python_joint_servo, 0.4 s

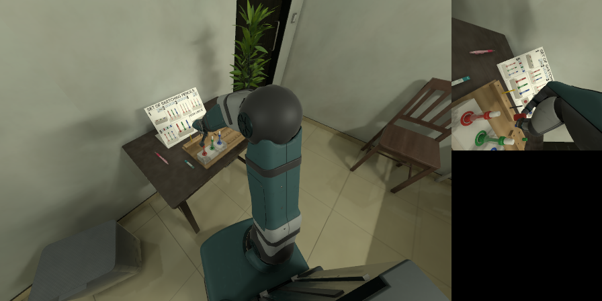R joints -7 15 117 -1 -33, 618 61 185, 30 -29 -91, 84 54 10, 0, tips 15 36 124, 16 59 125, 7 44 63. Torso joints 529. Base. Camera 14 148 728, 62 -21 -75, -32 -95 0
arm.servo_j([-0.119, 0.262, 2.049, -0.014, -0.574])
arm.gripper.move(0.000)
arm.move_thumb(0.015, 0.036, 0.124)
arm.move_index(0.016, 0.059, 0.125)
arm.move_middle(0.007, 0.044, 0.063)
torso.move(0.529)
base.move(0.000, 0.000, 0.000)

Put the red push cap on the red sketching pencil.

arm.servo_j([-0.163, 0.181, 2.153, -0.028, -0.565])
arm.move_thumb(0.016, 0.046, 0.121)
arm.move_index(0.017, 0.049, 0.122)
arm.move_middle(0.006, 0.044, 0.063)
